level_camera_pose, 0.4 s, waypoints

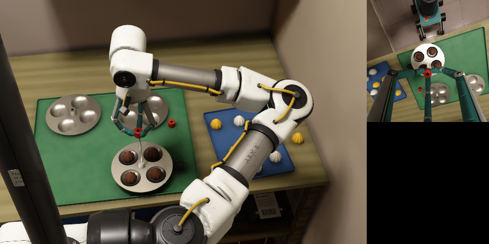R -116 957 778, 0 100 0, -77 0 64, 17, tips 0 -16 198, 13 7 199, -13 8 199. Base. Camera 1164, 0 76 65, 100 -1 0
R471739445500600500423500564017t500500500i500500500m500500500 B500500500

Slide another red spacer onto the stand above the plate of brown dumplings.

R471745445500600500423500564002t500512497i482491493m517489493
